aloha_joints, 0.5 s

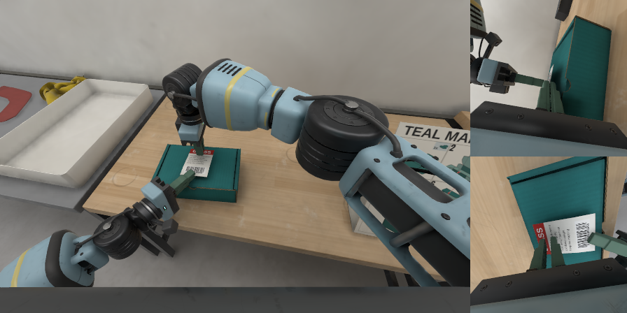R joints 113 -14 -92 47 -92 87 -25, 559 106 907, 1 -1 -100, -100 9 -2, 10. L joints 37 51 -49 127 -38 -22 -9, 473 125 893, 80 -59 -7, -8 1 -100, 0. Torso joints 415. Base. Head 0 50. Camera 187 0 1317, 64 0 -77, 0 -100 0
[0.649, 0.892, -0.858, 2.210, -0.661, -0.382, -0.152, 0.00, 1.972, -0.236, -1.605, 0.814, -1.606, 1.520, -0.430, 0.09, 0.415, 0.000, 0.000, 0.000, -0.001, 0.873]

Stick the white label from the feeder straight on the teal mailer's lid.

[0.662, 0.901, -0.864, 2.221, -0.642, -0.392, -0.158, 0.20, 1.934, -0.256, -1.626, 0.772, -1.626, 1.479, -0.449, 0.09, 0.415, 0.000, 0.000, 0.000, -0.001, 0.872]
